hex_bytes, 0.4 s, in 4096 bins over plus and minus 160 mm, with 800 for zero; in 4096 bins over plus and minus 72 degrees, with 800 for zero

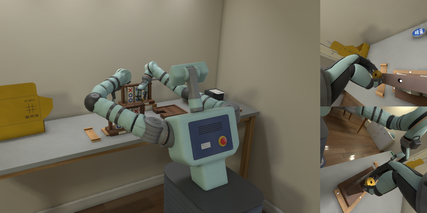R -101 540 1627, 0 100 -1, -67 -1 -74, 19, tips 12 22 105, 18 54 106, 4 53 105. L -286 538 1524, 0 100 -1, 96 0 -27, 19, tips 13 -23 104, 18 -56 105, 3 -54 105. Base. Camera 1526, 1 34 94, 100 -2 0

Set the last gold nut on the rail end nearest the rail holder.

800800800800800800F248108067F78008008008008008007FF805824800800800F21800800800800800800800800800800800800
